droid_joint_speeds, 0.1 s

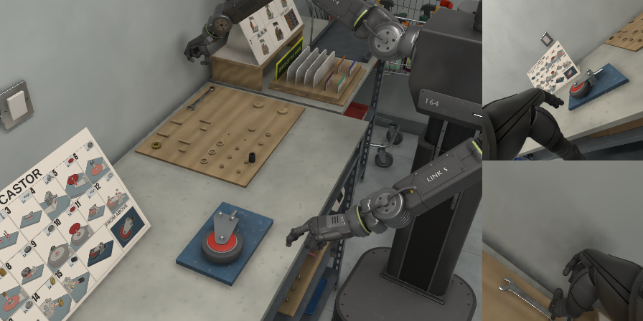R joints 23 117 -95 66 137 -16 26, 89 -839 148, 0 0 -100, 7 -100 0, 15, tips 14 20 90, 14 59 92, 5 37 62, -8 34 55, -18 32 50. L joints 103 -6 -142 68 60 9 64, 590 -148 116, 13 -26 -96, -43 85 -29, 81, tips 13 10 103, 20 -86 105, 5 -90 106, -8 -34 55, -18 -33 50. Torso joints 771. Base. Camera 1311 148 938, -66 -44 -61, -55 83 0

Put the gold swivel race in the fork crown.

[-0.11, -0.14, 0.44, 0.11, -0.70, -0.30, 0.24, 0.81, 0.000, 0.000, 0.000, 0.000, 0.000, 0.000, 0.000, 0.000, 0.000, 0.000, 0.000, 0.000, 0.000, 0.000, 0.000, -0.02, -0.01, -0.01, -0.02, 0.00, 0.00, 0.00, 0.00, 0.000, 0.000, 0.000, 0.000, 0.000, 0.000, 0.000, 0.000, 0.000, 0.000, 0.000, 0.000, 0.000, 0.000, 0.000, 0.006, 0.000, 0.000, 0.00]
